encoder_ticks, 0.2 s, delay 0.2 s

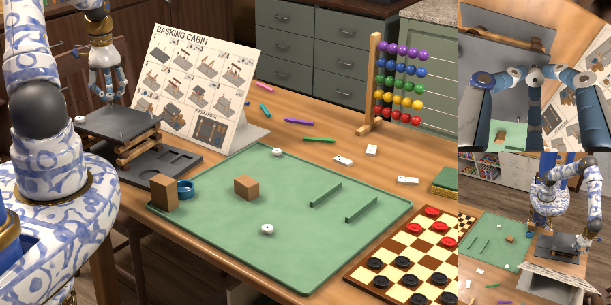R joints -43 44 -32 90 26 54 29, 540 183 150, 0 -2 -100, 90 -44 1, 21, tips 0 -18 147, 17 9 146, -15 9 146. Torso joints 532. Base. Camera -786 -801 840, 79 37 -48, 41 -91 -4
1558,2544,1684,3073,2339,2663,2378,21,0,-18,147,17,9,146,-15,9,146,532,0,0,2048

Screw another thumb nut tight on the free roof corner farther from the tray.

1553,2544,1685,3087,2341,2641,2378,6,0,-11,143,9,5,142,-7,4,143,532,0,0,2048
